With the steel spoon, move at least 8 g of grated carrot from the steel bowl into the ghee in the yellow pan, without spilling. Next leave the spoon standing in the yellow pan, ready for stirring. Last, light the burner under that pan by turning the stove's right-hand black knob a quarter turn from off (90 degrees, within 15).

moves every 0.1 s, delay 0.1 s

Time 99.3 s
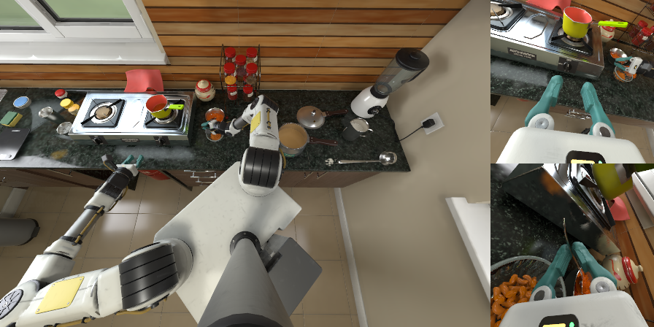C569 R435711391412534533485413548002e517627351 L375672324501545589600500499029e380613207

R503503503502500498500
R503503504503500498500
R503504504503500498500
R503503503502500499500
R504503503502500499500
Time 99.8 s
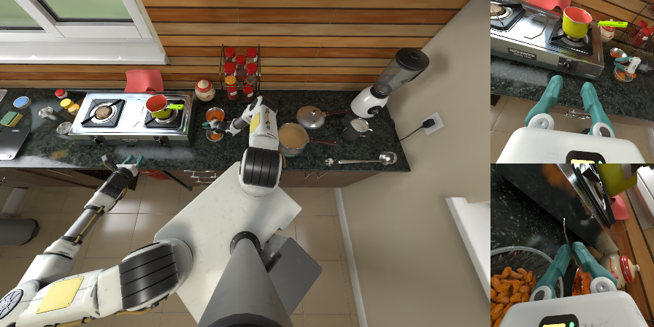C569 R436713394413535535481411543002e516628351 L375672324501545589600500499029e380613207

R504503503502501499500
R503502504503501498500
R503502504503500498500
R503501503503500498500
hold
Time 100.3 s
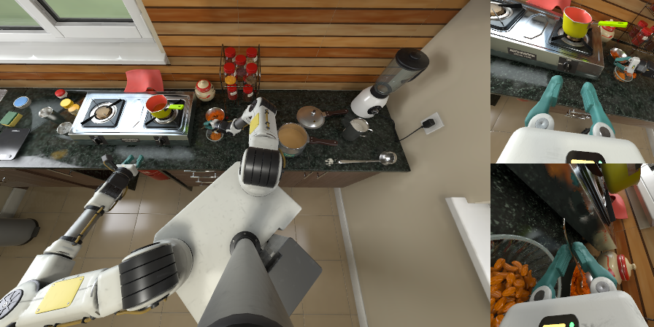C569 R438714396414536537479410538001e515629351 L375672324501545589600500499029e380613207

R501500500502500499500
hold
R501499500
R501498500501500499500
R501498499502500499500
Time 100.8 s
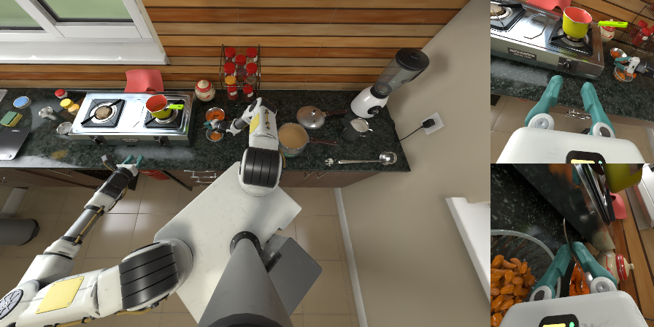C569 R438714396415536538477409536001e516629351 L375672324501545589600500499029e380613207

R500498499503500499500
R500498499503501499500
R500497499503500498500
R500497498503500498500
R500496498
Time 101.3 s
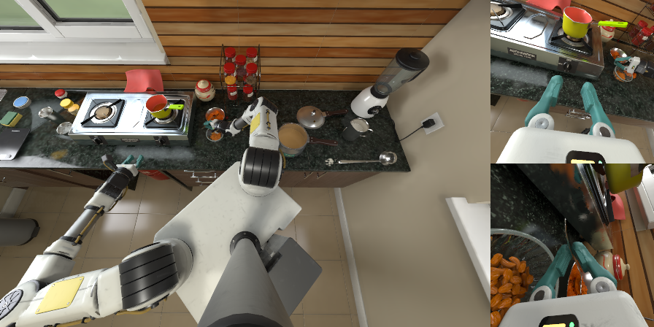C569 R438714395416537540475408531001e516628351 L375672323501545589600500499029e380613207

R500496498502500499500e504501500
R500496498503500499500
R500496498503500499500
R500495497503500499500
R499494496502500499500
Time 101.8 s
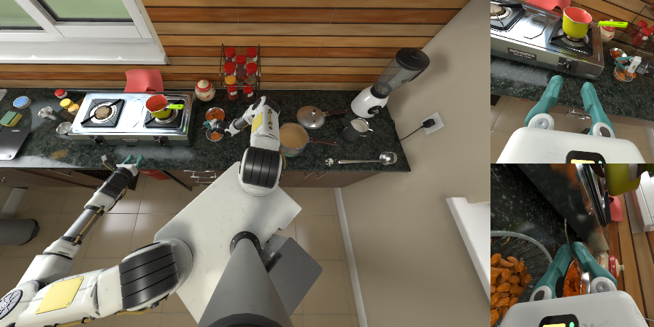C569 R437712395417537541473408527001e518628351 L375671323501545589600500499029e380613207

R499493496503500499500
R498493495503500498500
R498492495504500499500
R498491494505500500500
R498490493506500502500
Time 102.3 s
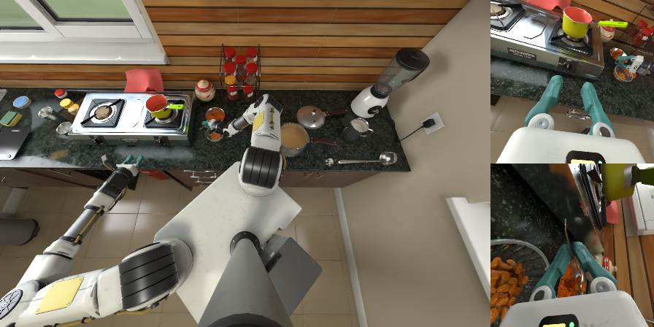C569 R436708393418536544471407522001e520625351 L375671323501545589600500499029e380613207

R497489492507501504500
R497489491508501505500
R497489492509502505500
R497489493508501504500
R497491494506501503500
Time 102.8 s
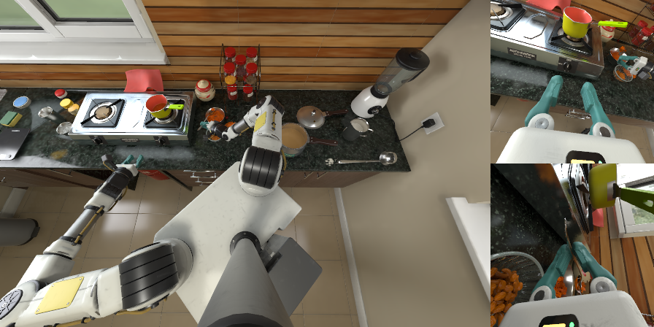C569 R435703389416524550478403509001e522627350 L375671324501545589600500499029e380613207

hold
R500498498502500501500
R501499499501500501500
hold
hold
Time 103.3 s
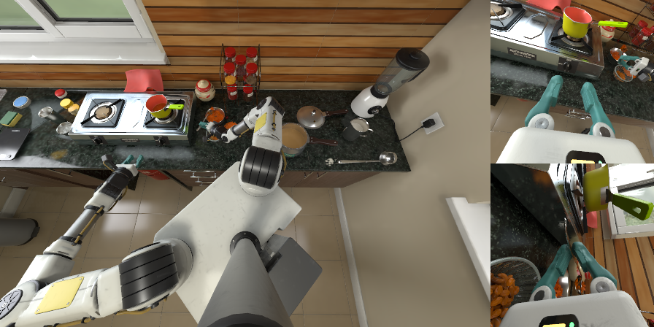C569 R434702388416520551480402506001e522628350 L375671324501545589600500499029e380613207

hold
hold
hold
R501495498496500502500
R501491497492500505500
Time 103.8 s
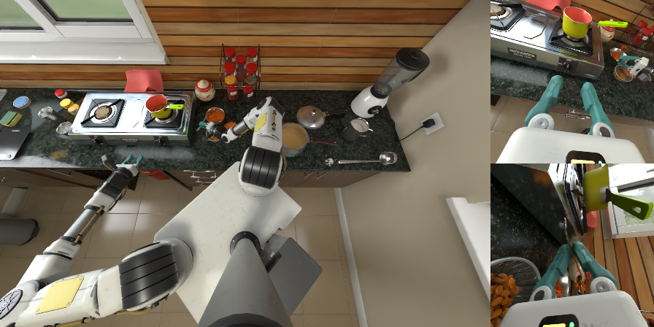C569 R434702388416520550481402508001e523628350 L375671323501545589600500499029e380613207

R502487496488501508500
R502486496486501509500
R503485497485501510500e513495498
R504485498486500510500e512496498
R505485499485500511500
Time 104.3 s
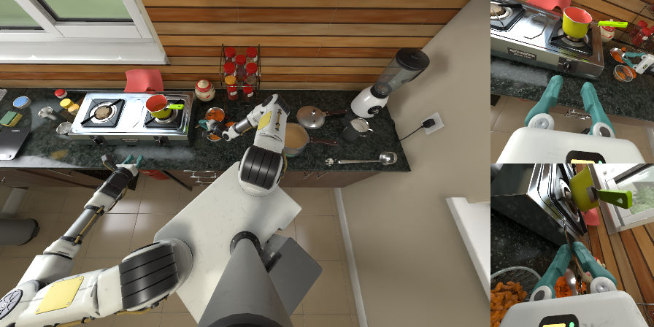C569 R435695387414519547497405532001e528624350 L375671324501545589600500499029e380613207

R506486501485501511500
R507487502485501510500
R507488502485501510500
R508489504485500510500
R508490504485500510500
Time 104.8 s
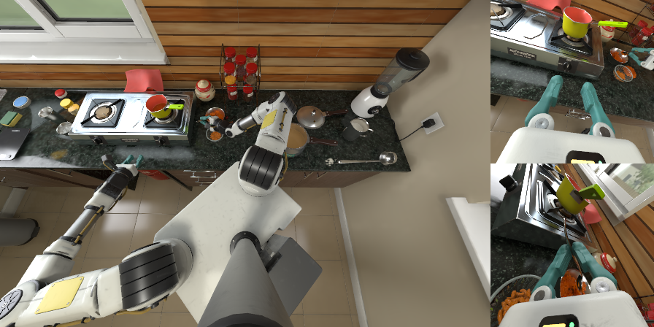C569 R439689388411516543514419557001e532621349 L375671324501545589600500499029e380613207

R509491505485501510500
R510492506485501510500
R510496507487501509500
R508501506489501508500
R505509504493501505500
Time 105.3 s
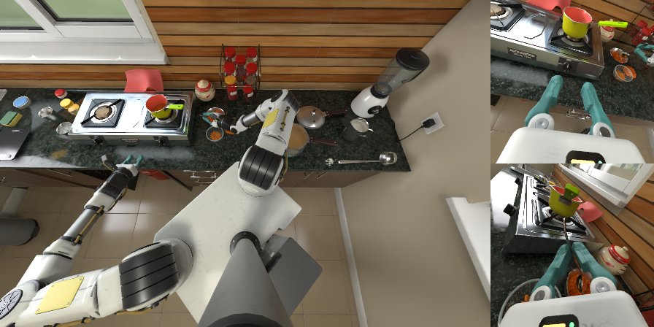C569 R443687392410511541527439575001e533619349 L375671324501545589600500499029e380613207

R503516502497500502500
R501518499500500500500
R501517498502500499500e496516497
R503513499504501498500
R505510500505501497500
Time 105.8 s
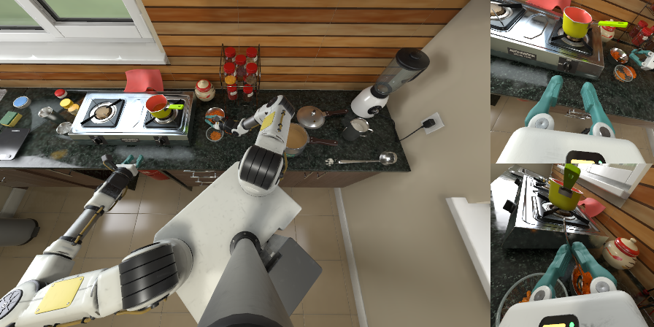C569 R444695392410510541527439575001e531626348 L375671323501545589600500499029e380613207

R505507503505500497500
R504505507504500497500
R501503510503500497500
R498502513503500498500
R497501514
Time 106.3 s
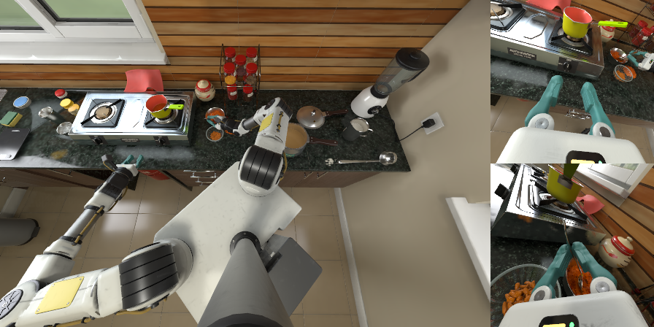C569 R445698397410512542524433570001e528628349 L375671324501545589600500499029e380613207

R497499513
R498494509501501499500
R498487503
R497481498500500501500
R495478495498500502500
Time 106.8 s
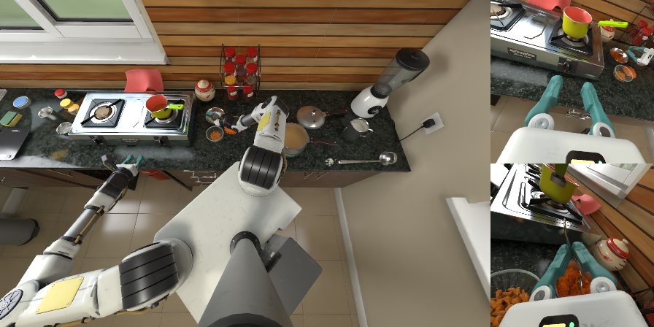C569 R443694400410512543524432570001e527625350 L375671323501545589600500499029e380613207

R490480494497500502500
R484483494496499503500
R480487495495499503500e497499501
R481491495495500503500e495502501
R488500497496500503500e493506500
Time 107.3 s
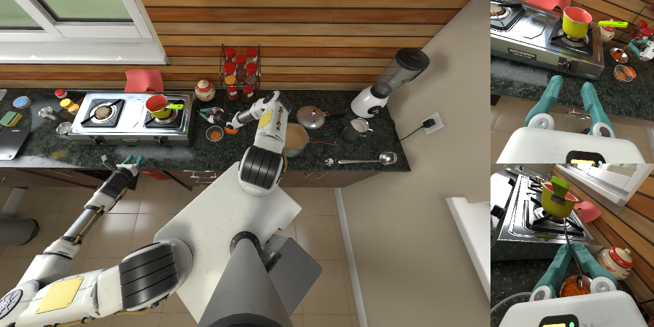C569 R435687398410511541527439575001e527622351 L375671324501545589600500499029e380613207

R495510498497500502500
R499516499
R500517499501500499500
R500516499503500498500
R499513501504500498500
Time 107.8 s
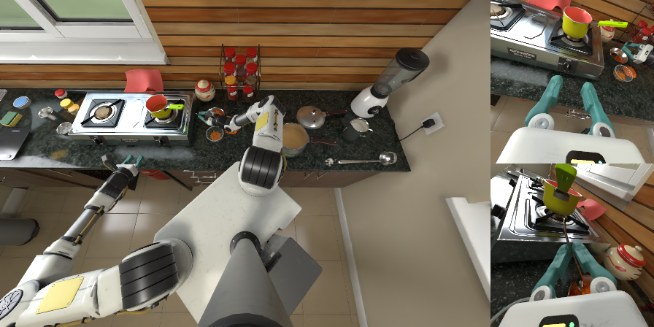C569 R433695398409511541527440575001e522628350 L375671323501545589600500499029e380613207

R500509504505500498500
R502506506505500497500
R506504507504501497500
R510502507503501498500
R513501507502500499500
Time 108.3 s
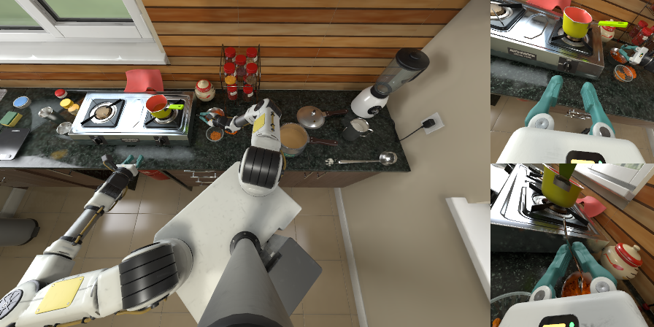C569 R435698401410512542525434571001e520630350 L375671323501545589600500499029e380613207

R513499506502500499500
R510492502
R507485496
R503480492e515486501
R500478489500499500500e514486501
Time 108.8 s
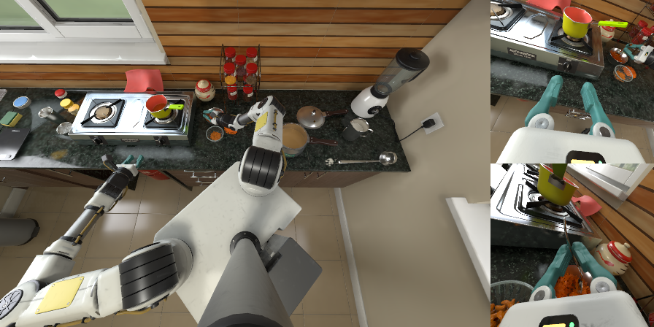C569 R440694401411512543524432570001e525626350 L375672323501545589600500499029e380613207

R495479485501498499500e511486501
R490483481503498498500
R488487482504498497500
R490489485503498497500
R495493491
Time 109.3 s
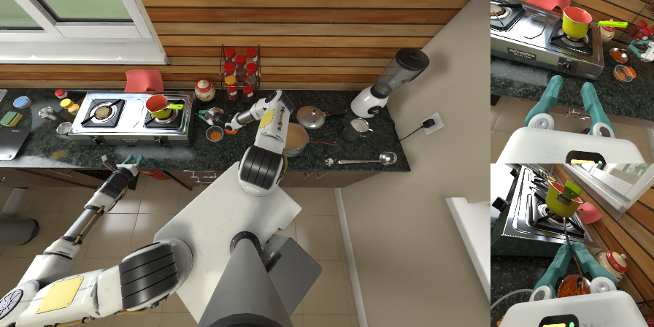C569 R435686394410514541519429567001e529620351 L375672324501545589600500499029e380613207

hold
hold
hold
hold
hold
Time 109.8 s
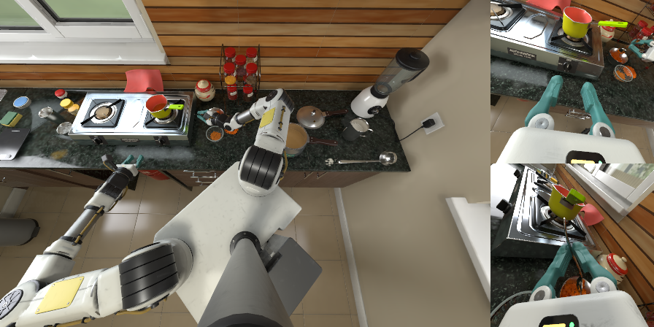C569 R435686393410515540519429567001e529619351 L375671323501545589600500499029e380613207

hold
hold
hold
hold
hold
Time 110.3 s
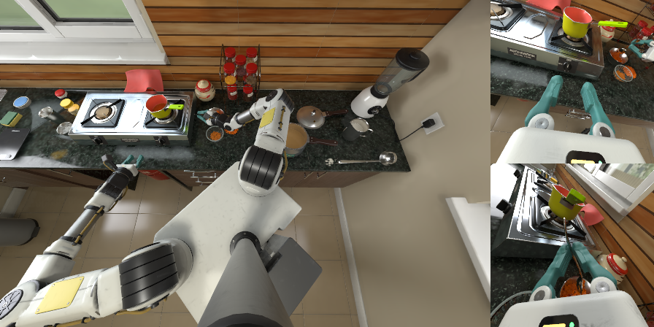C569 R435686393410515541519429567001e529619351 L375671324501545589600500499029e380613207

hold
hold
hold
hold
hold
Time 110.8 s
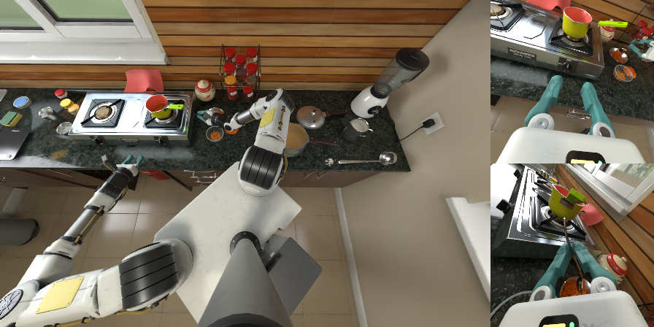C569 R435686393410515541519429567001e529619351 L375671324501545589600500499029e380613207

hold
hold
hold
hold
hold
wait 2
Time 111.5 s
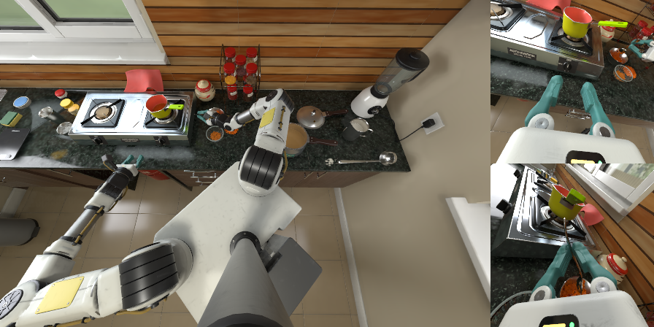C569 R435686393410515541519429567001e529619351 L375671324501545589600500499029e380613207

hold
hold
hold
hold
hold
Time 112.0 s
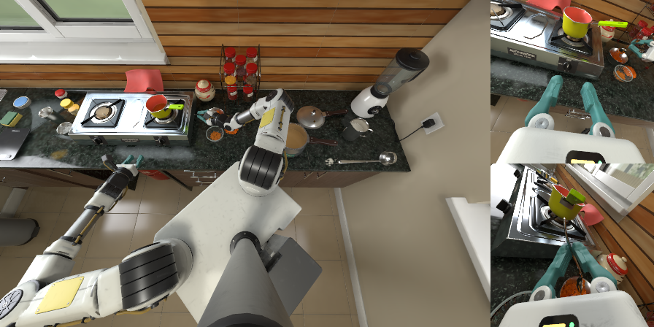C569 R435686393410515541519429567001e529619351 L375671324501545589600500499029e380613207

hold
hold
hold
hold
hold
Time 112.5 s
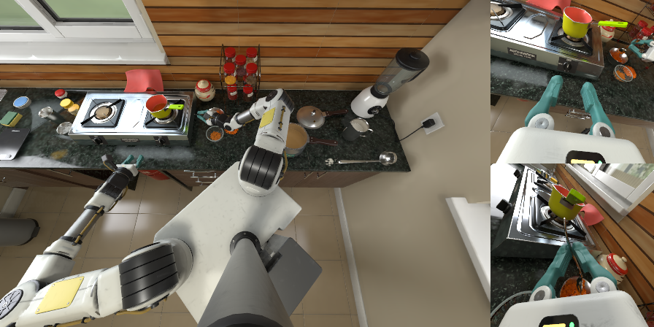C569 R435686393410515541519429567001e529619351 L375671324501545589600500499029e380613207

hold
hold
hold
hold
hold
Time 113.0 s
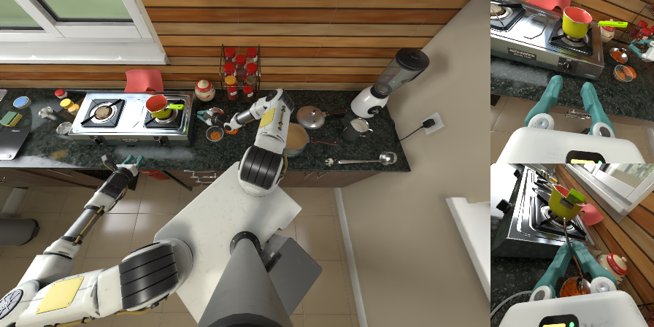C569 R435686393410515541519429567001e529619351 L375671324501545589600500499029e380613207

hold
hold
hold
hold
hold
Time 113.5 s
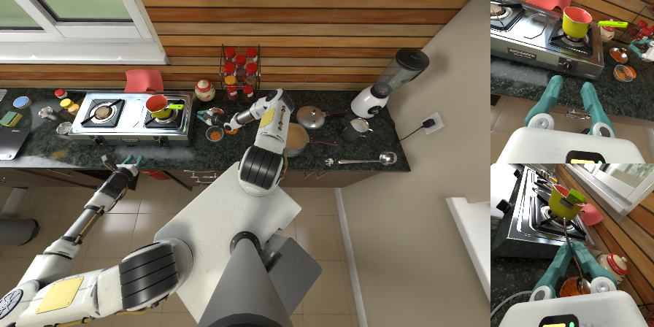C569 R435686393410515541519429567001e529619351 L375671324501545589600500499029e380613207

hold
hold
hold
hold
hold
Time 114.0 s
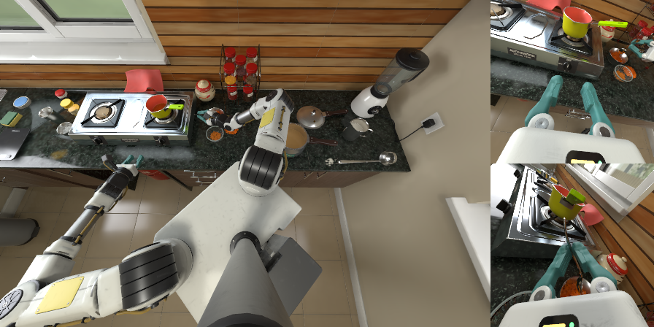C569 R435686393410515541519429567001e529619351 L375671324501545589600500499029e380613207

hold
hold
hold
hold
hold
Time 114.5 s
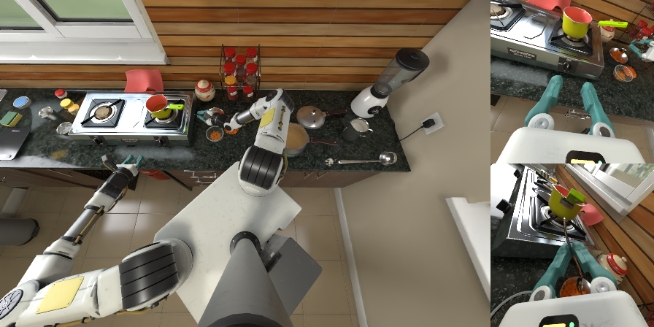C569 R435686393410515541519429567001e529619351 L375671324501545589600500499029e380613207

hold
hold
hold
hold
hold
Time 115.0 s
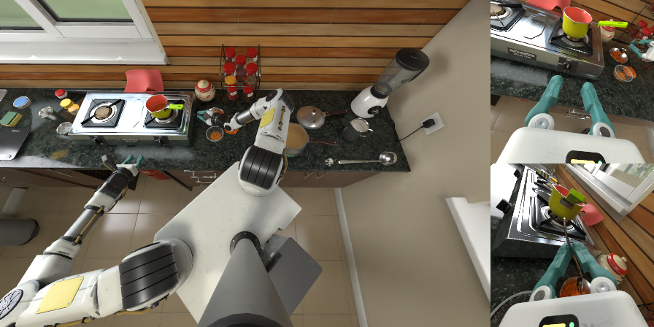C569 R435686393410515541519429567001e529619351 L375671324501545589600500499029e380613207

hold
hold
hold
hold
hold
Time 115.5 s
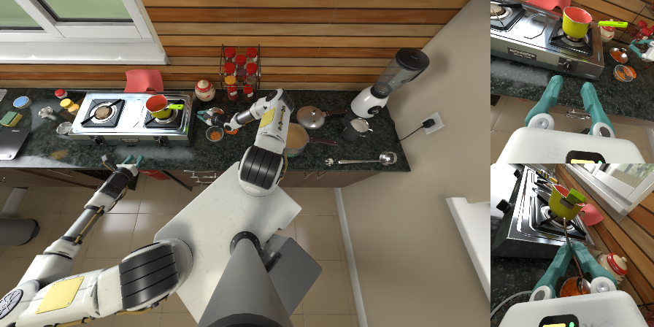C569 R435686393410515541519429567001e529619351 L375671324501545589600500499029e380613207

hold
hold
hold
hold
hold
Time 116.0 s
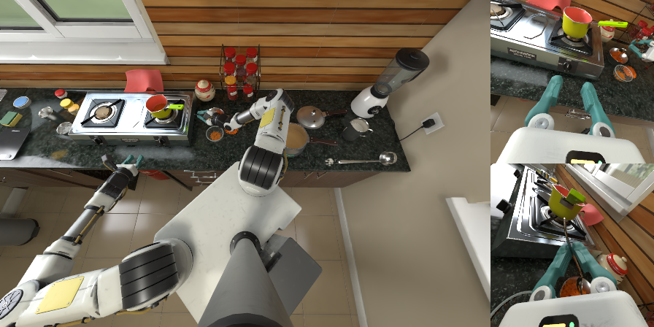C569 R435686393410515541519429567001e529619351 L375671324501545589600500499029e380613207

hold
hold
hold
hold
hold
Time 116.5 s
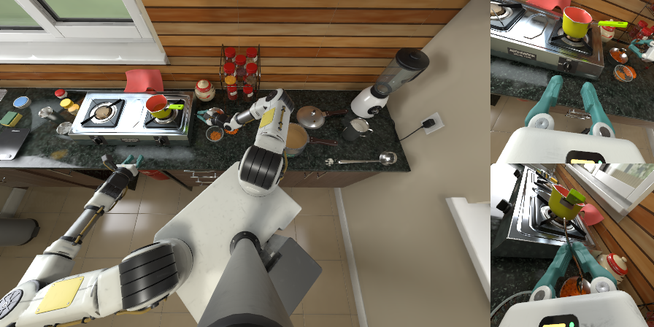C569 R435686393410515541519429567001e529619351 L375671324501545589600500499029e380613207

hold
hold
hold
hold
hold
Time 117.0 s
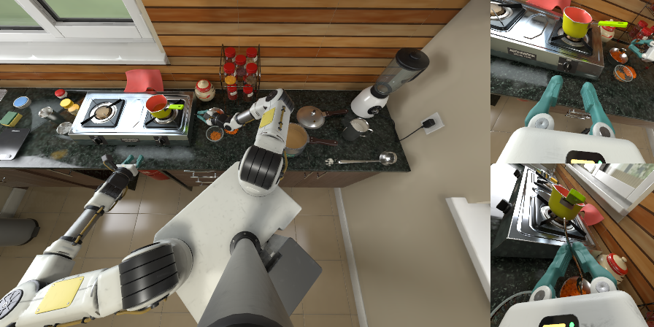C569 R435686393410515541519429567001e529619351 L375671324501545589600500499029e380613207

hold
hold
R499505497501500500500
R498511496502500500500
R497517495502500499500
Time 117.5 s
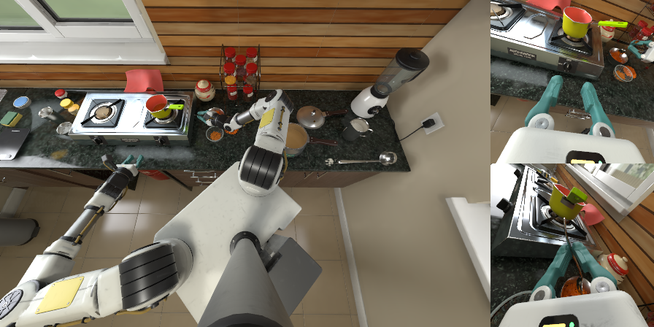C569 R434688393410514541519428567001e528621351 L375671324501545589600500499029e380613207

R497520494503499498500
R498519494504500498500
R498517495505500497500
R498516495505500497500e494515497
R499516495505500497500e495514496
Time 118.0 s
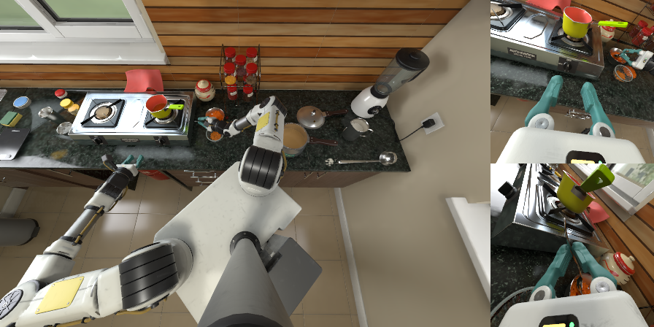C569 R433698390410515541515422561001e524628350 L375671323501545589600500499029e380613207

R499515496506500496500e496513496
R499515496506500496500e493511497
R499514497506499494500e493507499
R500513497506497492500
R502512499505496491500
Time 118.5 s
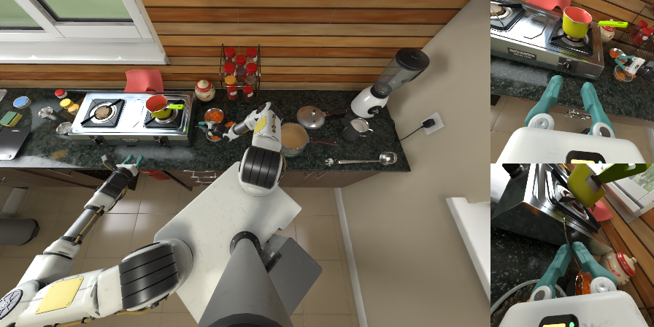C569 R432706389411518541507415553001e521633348 L375671324501545589600500499029e380613207

R502510500505496490500
R503508502504496490500
R503507503503496491500
R503506503502496493500
R503504503503498495500
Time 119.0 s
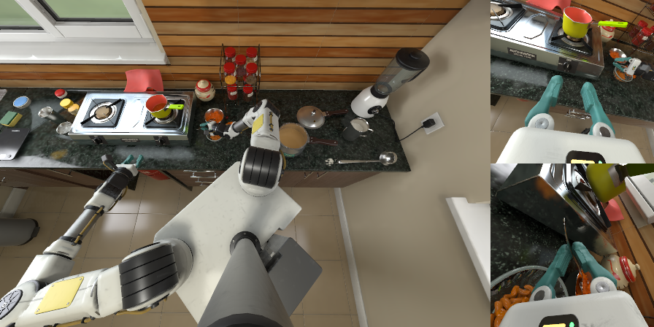C569 R433710390412530536489412547001e518630350 L375671324501545589600500499029e380613207

R503503504503499497500
R503503503503500498500
R503503503503500498500
R503503503
R503503503502500499500
